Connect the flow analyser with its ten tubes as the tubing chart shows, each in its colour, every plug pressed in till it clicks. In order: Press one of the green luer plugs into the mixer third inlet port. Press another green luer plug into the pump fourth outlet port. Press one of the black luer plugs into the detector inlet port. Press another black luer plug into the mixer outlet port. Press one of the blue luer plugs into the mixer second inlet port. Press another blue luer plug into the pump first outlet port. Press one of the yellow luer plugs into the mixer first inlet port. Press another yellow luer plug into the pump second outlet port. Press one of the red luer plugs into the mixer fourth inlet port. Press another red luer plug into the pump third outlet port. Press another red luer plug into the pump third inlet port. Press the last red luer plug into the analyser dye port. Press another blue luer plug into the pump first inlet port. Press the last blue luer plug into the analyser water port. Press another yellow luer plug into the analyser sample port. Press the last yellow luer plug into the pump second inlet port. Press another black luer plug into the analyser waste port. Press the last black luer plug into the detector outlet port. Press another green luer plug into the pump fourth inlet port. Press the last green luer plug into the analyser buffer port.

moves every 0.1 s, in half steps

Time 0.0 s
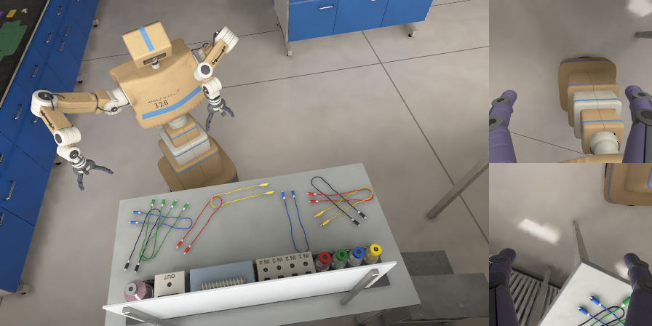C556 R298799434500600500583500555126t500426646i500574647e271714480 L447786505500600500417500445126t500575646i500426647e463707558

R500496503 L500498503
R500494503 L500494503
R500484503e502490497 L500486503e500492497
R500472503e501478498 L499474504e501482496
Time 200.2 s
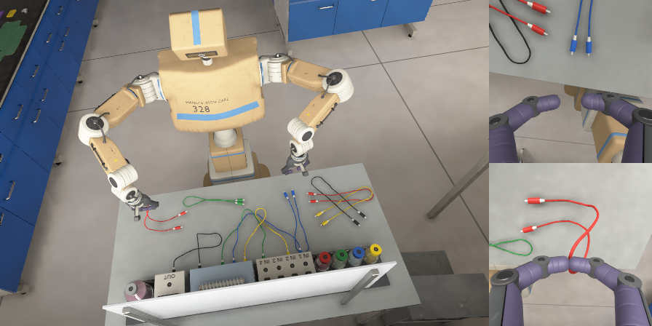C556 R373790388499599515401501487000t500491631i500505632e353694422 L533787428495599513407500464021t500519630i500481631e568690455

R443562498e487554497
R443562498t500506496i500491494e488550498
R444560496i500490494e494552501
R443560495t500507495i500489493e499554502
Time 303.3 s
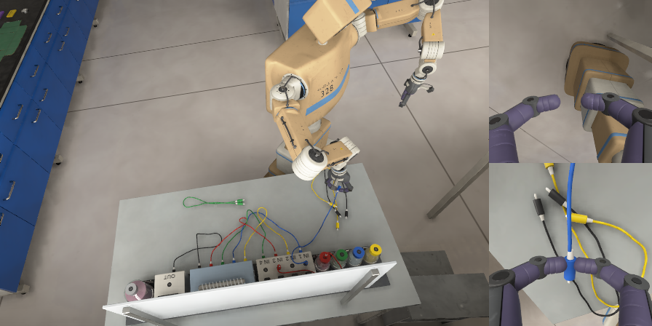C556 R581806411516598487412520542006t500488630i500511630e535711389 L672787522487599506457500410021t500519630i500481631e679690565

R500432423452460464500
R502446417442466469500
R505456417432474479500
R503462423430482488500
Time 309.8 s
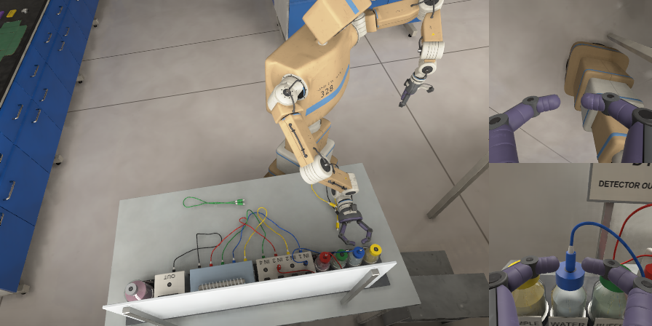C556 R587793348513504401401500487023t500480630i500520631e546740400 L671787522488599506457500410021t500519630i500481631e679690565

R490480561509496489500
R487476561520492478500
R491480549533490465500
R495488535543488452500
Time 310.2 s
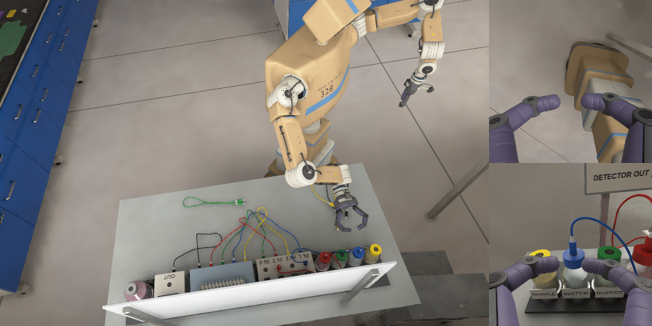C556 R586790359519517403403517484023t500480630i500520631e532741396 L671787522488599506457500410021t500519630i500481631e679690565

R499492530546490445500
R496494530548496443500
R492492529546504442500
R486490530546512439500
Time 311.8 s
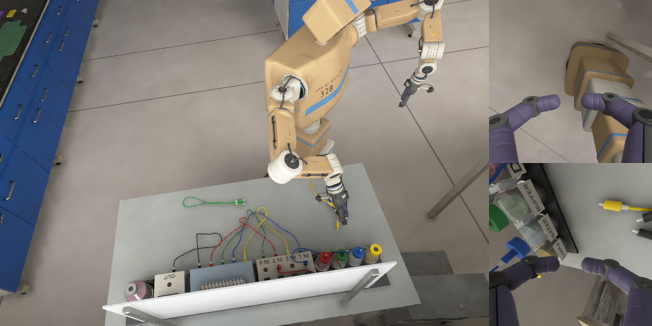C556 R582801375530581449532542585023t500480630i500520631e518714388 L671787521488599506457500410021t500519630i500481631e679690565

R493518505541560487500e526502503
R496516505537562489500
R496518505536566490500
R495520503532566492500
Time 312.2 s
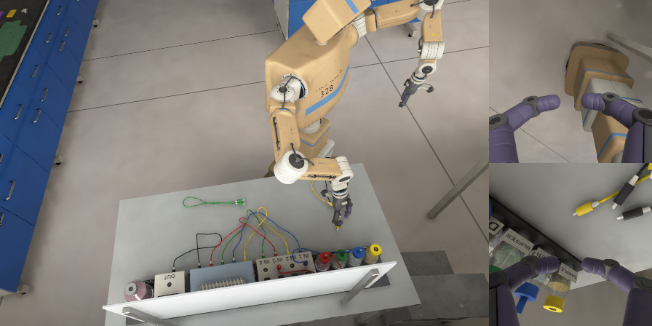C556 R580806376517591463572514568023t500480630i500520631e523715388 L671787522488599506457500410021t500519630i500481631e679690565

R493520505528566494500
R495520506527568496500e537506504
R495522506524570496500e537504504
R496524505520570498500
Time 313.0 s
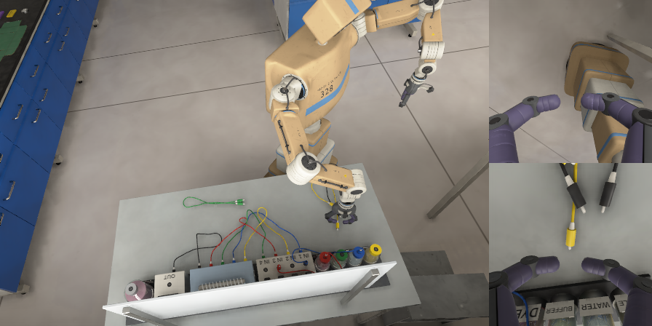C556 R578816378498599486599500488023t500480630i500520631e533720390 L671787522488599506457500410021t500519630i500481631e679690565

hold
hold
R501522508500502500500
R502546514500506500500
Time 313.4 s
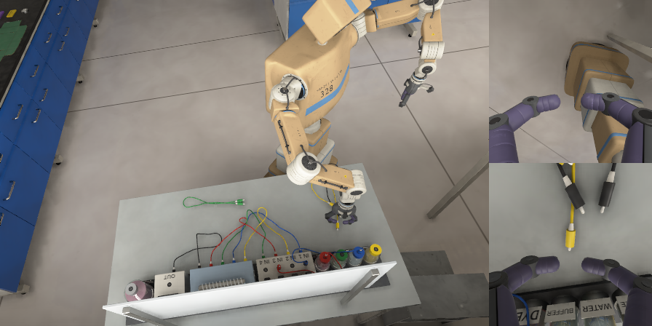C556 R578818379498599487599500487023t500480630i500520631e534722390 L671787522488599506457500410021t500519630i500481631e679690565

R500546513
R500538510498502499500
R498530506
R498526503
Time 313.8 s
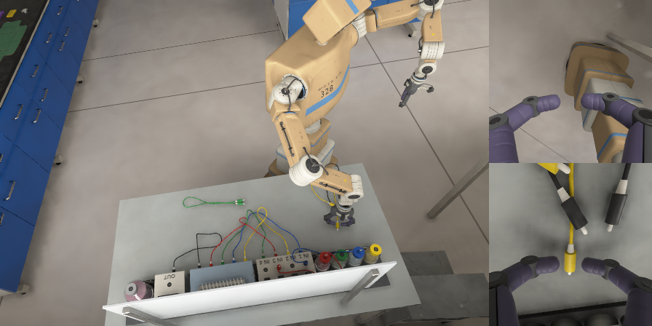C556 R579828380497599486599500484023t500480630i500520631e536727392 L671787522488599506457500410021t500519630i500481631e679690565

R499514502
R499502502
Ri500499500
hold
Rt500505500i500495500
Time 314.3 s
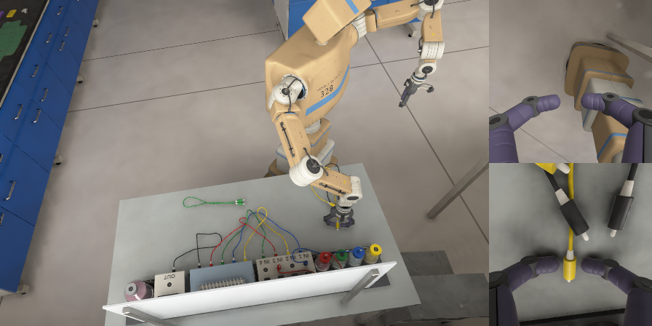C556 R579830380498599486599500484022t500480630i500519630e536729392 L671787522488599506457500410021t500519630i500481631e679690565

hold
Ri500495500
Rt500503500i500495500
Ri500496500
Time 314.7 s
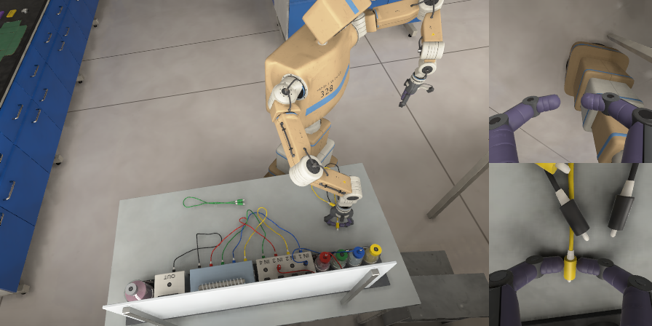C556 R579830380498599486599500484011t500485630i500513630e536729392 L671787522488599506457500410021t500519630i500481631e679690565

Rt500503500i500498500
Rt500505496i500490494
Rt500512491i500479485
Rt500518486i500472476
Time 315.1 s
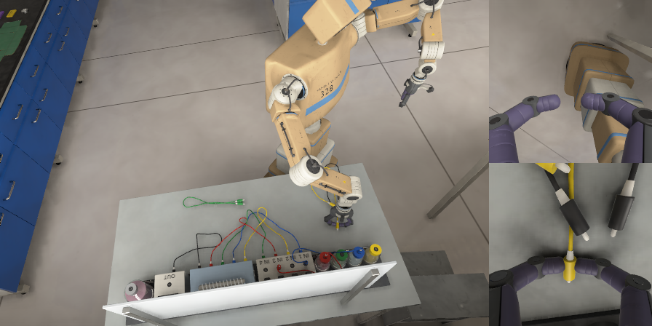C556 R579830380498599486599500484007t500487628i500511629e536729392 L671787522488599506457500410021t500519630i500481631e679690565

Rt500517488i500474479
Rt500518488i500473480
Ri500473481
hold
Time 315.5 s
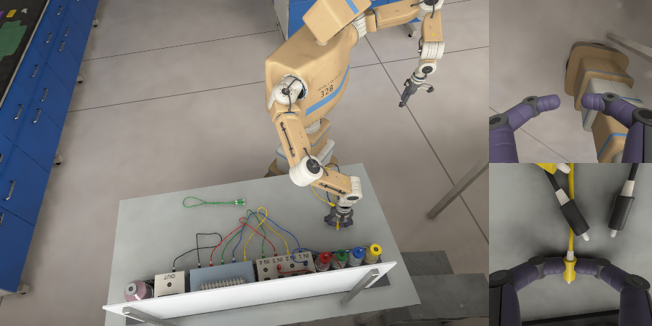C556 R579830380498599486599500484006t500488628i500510629e536729392 L671787522488599506457500410021t500519630i500481631e679690565

R499492502
R499468502
R499442502498496499500
R500432500493470499500
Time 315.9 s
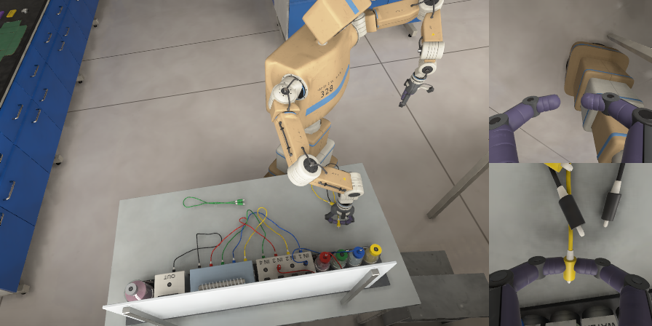C556 R579822380499599485599499489006t500488628i500510629e534725391 L671787522488599506457500410021t500519630i500481631e679690565

R503436500486444499500e482454488
R503444500480434499500e477460490
R504450498476428501500
R505458497473430504500
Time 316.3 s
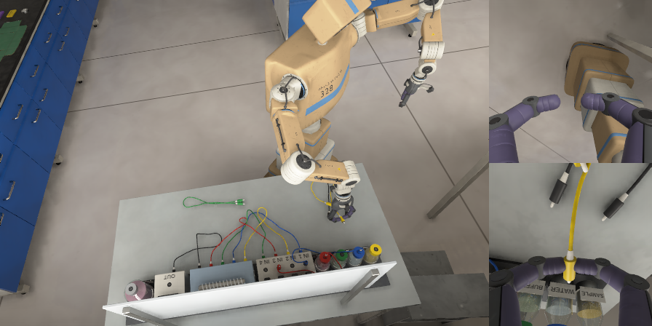C556 R580811379510595471592502539006t500488628i500510629e528717388 L671787522488599506457500410021t500519630i500481631e679690565

R508460496471430505500
R509464495468432508500
R509466495467434512500
R511468493463434514500e494488498
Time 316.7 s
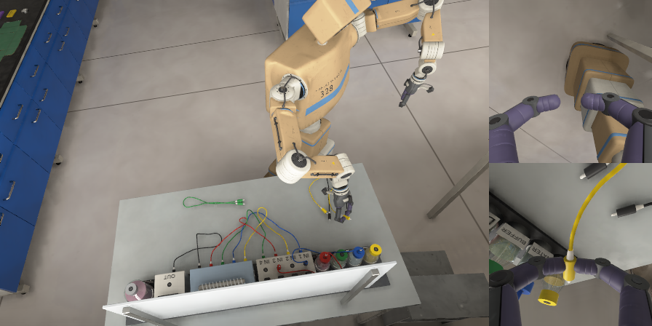C556 R583803377522588458561521576006t500488628i500510629e524714388 L671787522488599506457500410021t500519630i500481631e679690565

R511470493462436516500e496488499
R512470492459438519500e498492499
R512470492457442519500e500494500
R515472491454444522500e508494499
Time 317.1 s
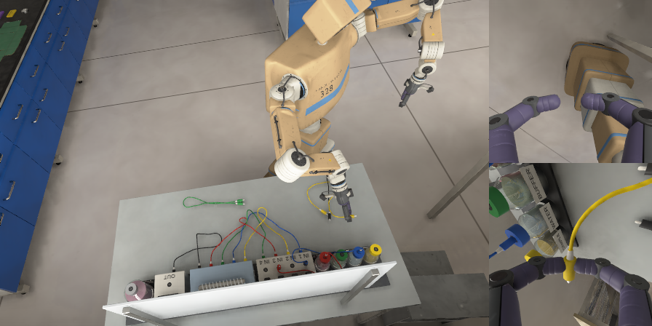C556 R586797375533576445518553583006t500488628i500510629e523712388 L671787522488599506457500410021t500519630i500481631e679690565

R515474491453446527500
R516476490452450528500
R516476490449454531500e516508500
R517474488447458534500
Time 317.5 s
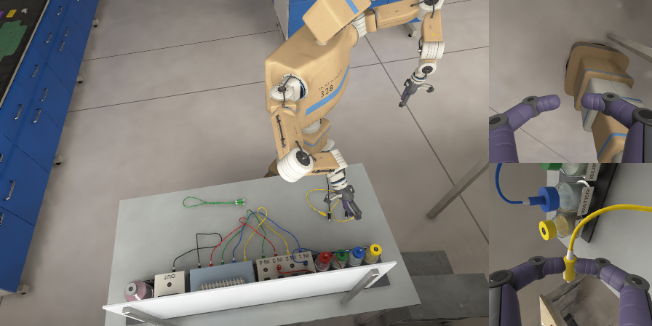C556 R590792371540562432475578557006t500488628i500510629e526711388 L671787522488599506457500410021t500519630i500481631e679690565

R519476489447460537500
R520476488448464540500
R521474486445468543500
R522476485445474546500
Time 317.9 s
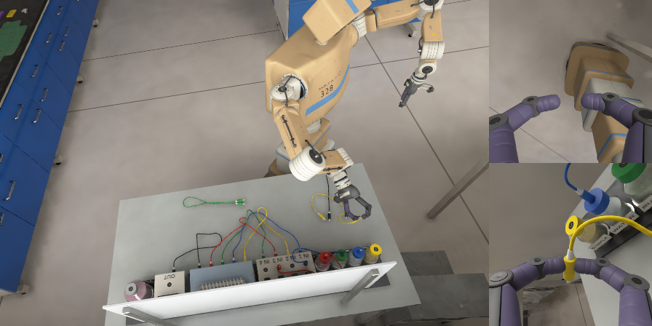C556 R595786368543545422440579513006t500488628i500510629e536713389 L672787522488599506457500410021t500519630i500481631e679690565

R522478482446480549500e503576510
R520478475446484552500e504560511
R518480471448488553500e523536513
R521484468449492557500e539522516
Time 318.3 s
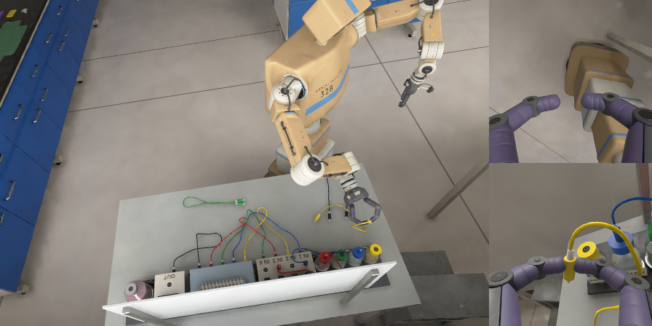C556 R600782361538529412414547479006t500488628i500510629e537726392 L671787522488599506457500410021t500519630i500481631e679690565

R521488461452496557500e553508520
R517500450457500558500e571496523
R513508439465504554500t500519487i500471478e580486531
R509514438478504534500
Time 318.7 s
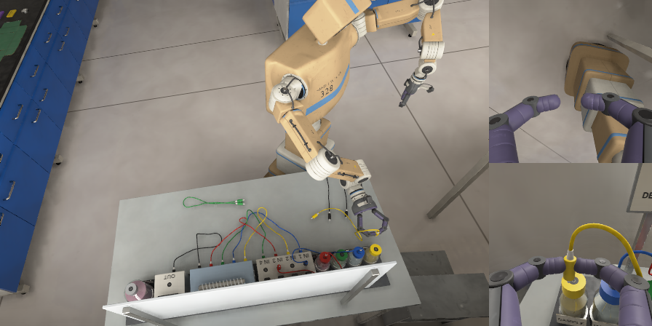C556 R604783349528515405404502472006t500488628i500510629e551726397 L672787522488599506457500410021t500519630i500481631e679690565

R505518445
R501526460
R498532480
R498522493
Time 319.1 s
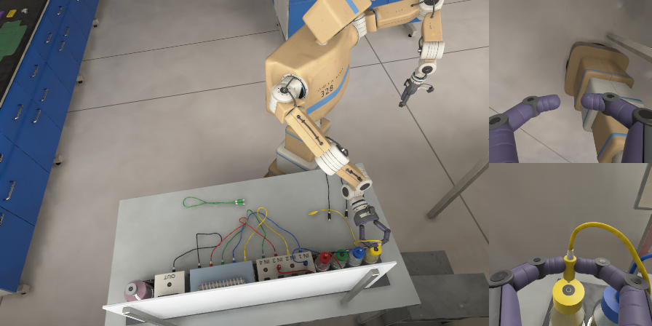C556 R605789342528513405404500472006t500488629i500510629e559725401 L671787522488599506457500410021t500519630i500481631e679690565

hold
hold
R496498502
R496498502500500500500
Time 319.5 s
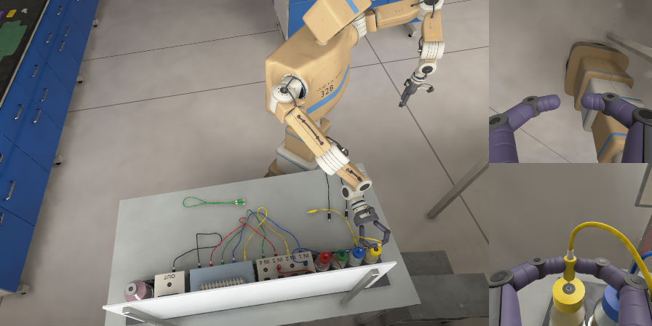C556 R605790342528514405404500472006t500488629i500510629e560725402 L672787522488599506457500410021t500519630i500481631e679690565

hold
hold
hold
hold
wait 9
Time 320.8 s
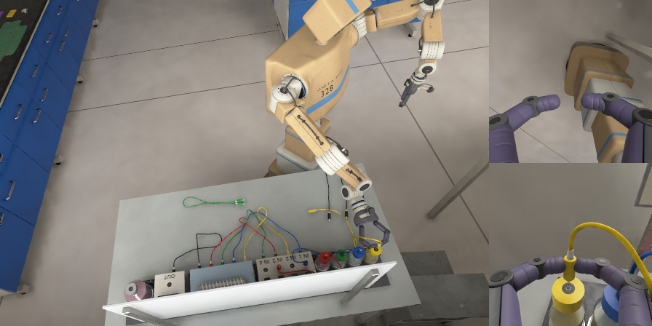C556 R605790342528514405404500472006t500488629i500510629e560725402 L672787522488599506457500410021t500519630i500481631e679690565

hold
hold
hold
R498508499494500501500
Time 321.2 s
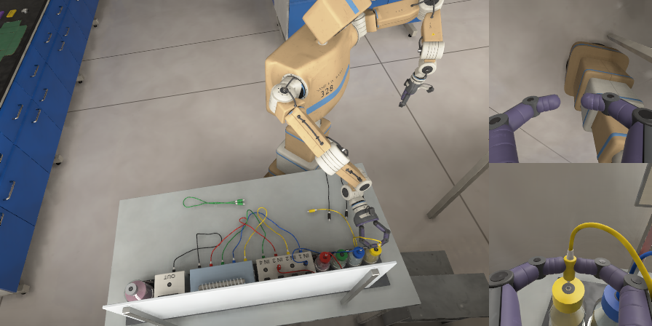C556 R605790342528514405404500472006t500488629i500510629e560725402 L672787522488599506457500410021t500519630i500481631e679690565

R500518497490500500500
R500514500
R498508503
R496506502
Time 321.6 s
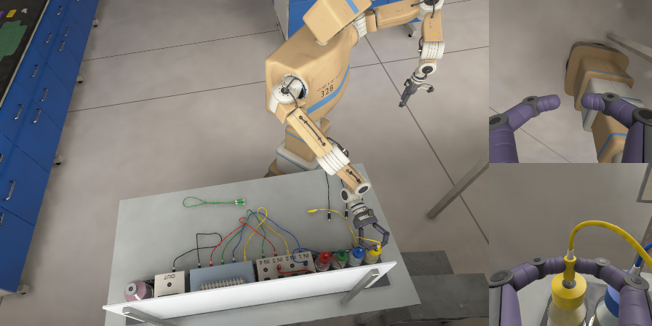C556 R605794341528510404404499472006t500488629i500510629e561730405 L672787522488599506457500410021t500519630i500481631e679690565

R496508502
R498512503
R498516503
R498520503
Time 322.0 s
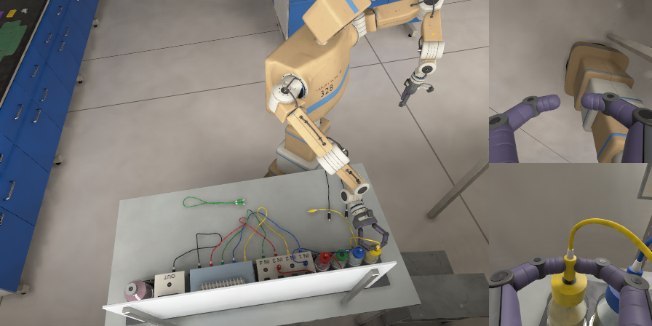C556 R605795341528509404404499472006t500488628i500510629e562732406 L672787522488599505457500410021t500519630i500481631e679690565

R496524502
hold
hold
R496510502e494506498
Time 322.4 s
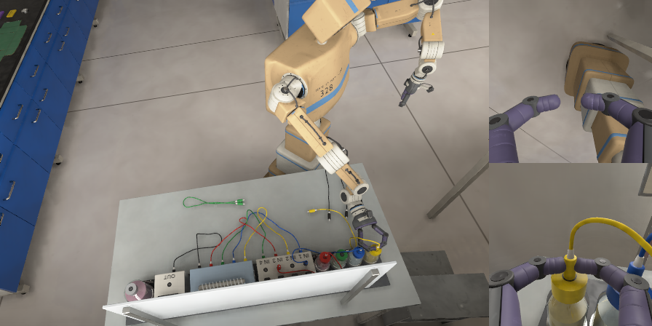C556 R605796341528509404404499472006t500488628i500511629e562733407 L672787522488599505457500410021t500519630i500481631e679690565

R496504502e492500494
Re496504499
hold
hold
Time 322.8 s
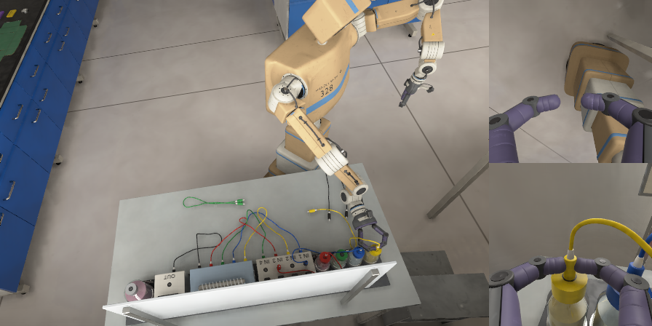C556 R605796341528510404404499472006t500488628i500511629e561733405 L672787522488599506457500410021t500519630i500481631e679690565

R496498502
R496494502
R497492500
hold
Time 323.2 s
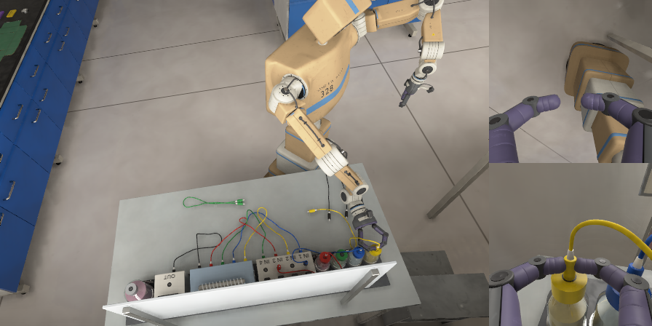C556 R605796341528510405404499472006t500488629i500510629e561732405 L672787522488599506457500410021t500519630i500481631e679690565

hold
R499496502t500510494i500483490
R499500502t500501500i500499500
Rt500498500i500501500
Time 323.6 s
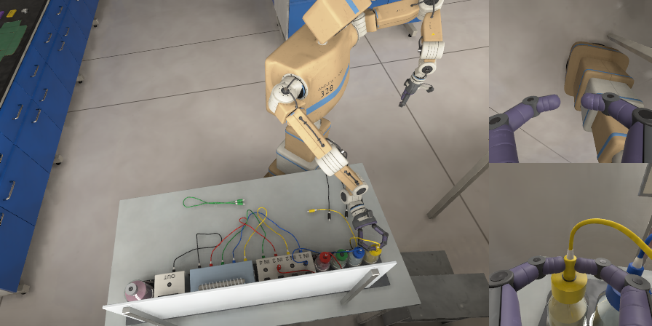C556 R605796342528510404404499472008t500487629i500512630e561732405 L671787522488599505457500410021t500519630i500481631e679690565

Rt500496500i500503500
Rt500493500i500506500
Rt500493501i500507500
Rt500497500i500507500
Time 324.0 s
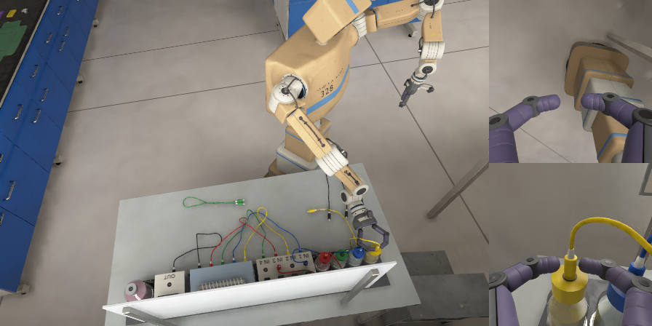C556 R605796341528510404404499472021t500480630i500518630e561732405 L672787522488599506457500410021t500519630i500481631e679690565

R495496506i500503500
R490488523t500501500
R486482540i500499501
R484480552
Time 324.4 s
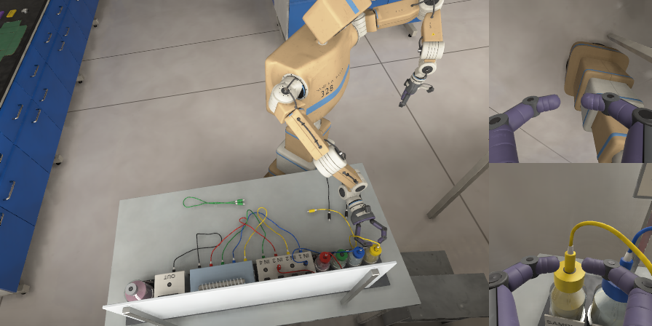C556 R603794347528510405404499472023t500480630i500519630e559731403 L672787522488599506457500410021t500519630i500481631e679690565

R484482556
R484478564503496505500
R486474576508488512500
R484472582517472524500
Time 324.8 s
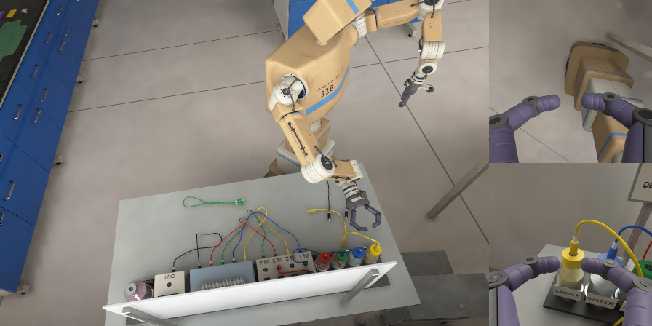C556 R601790362533518407406495465022t500480630i500519631e548734398 L672787522487599506457500410021t500519630i500481631e679690565

R482474583525460536500
R484482574527456540500e465428467
R489494565526458538500e516386480
R489504555523462539500e560350499
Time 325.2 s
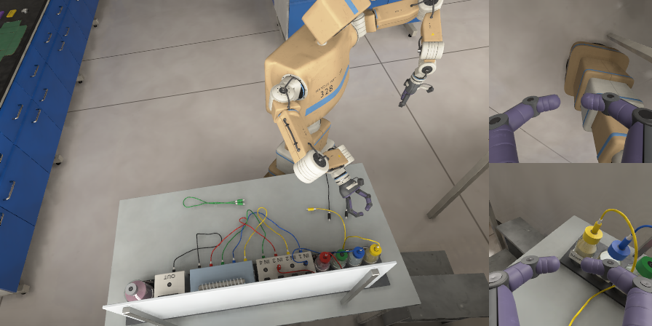C556 R599789377551546427426481436022t500480630i500519631e540720391 L671787522488599506457500410021t500519630i500481631e679690565

R483506540518470538500e548356510
R481506531515474535500e487404497
R486508537520472536500e448450489
R487514546523464544500e448472489
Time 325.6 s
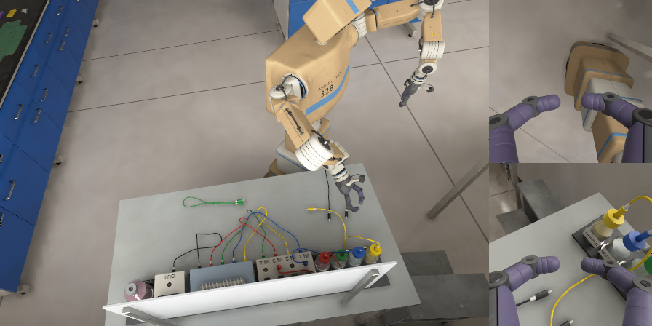C556 R595792386549568445448472419022t500480630i500519631e540700391 L671787522488599506457500410021t500519630i500481631e679690565

R489516552527458550500e463486491
R489518555527458552500e483496496
R488520557528458558500e507508501
R487524558527462560500e539512508
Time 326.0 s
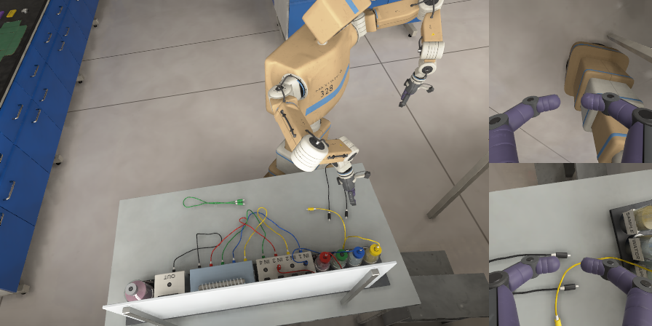C556 R593797398529592473487476404022t500480630i500519631e536699390 L671787522488599506457500410021t500519630i500481631e679690565

R483526566529466559500e572504522
R483528573529470559500
R484528574526474554500
R484526564520482539500
